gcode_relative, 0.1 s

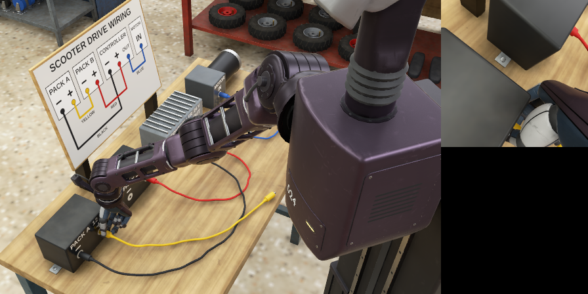R 407 -436 44, 46 33 -82, -62 -54 -57, 9, tips 10 30 103, 21 51 105, 4 52 105, -9 36 47, -19 35 43. Base. Camera 381 405 1072, -23 -69 -68, -95 32 0

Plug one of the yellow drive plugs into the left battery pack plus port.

G91 G1 X0.4 Y-0.6 Z-0.9 A0.0 B0.0 C0.0 S0.0
M100 (thumb) -4.1 -7.2 8.1
M100 (index) 0.7 4.7 3.0
M100 (middle) 0.1 4.1 3.1
